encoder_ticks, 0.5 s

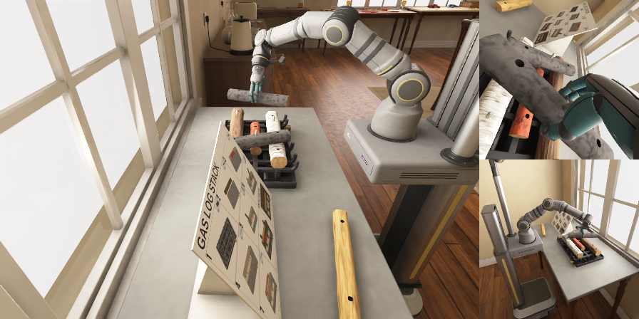R joints 18 50 -32 67 58 89 -123, 497 -198 977, -1 1 -100, 38 93 0, 40, tips 13 13 104, 18 65 105, 3 65 105. Torso joints 575. Base. Camera 540 818 1373, 2 -83 -56, -100 -2 -1
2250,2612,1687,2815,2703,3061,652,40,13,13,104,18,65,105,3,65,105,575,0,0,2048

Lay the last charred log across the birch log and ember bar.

2320,2712,1710,2677,2706,3102,629,25,14,29,101,17,55,103,3,59,104,575,0,0,2048
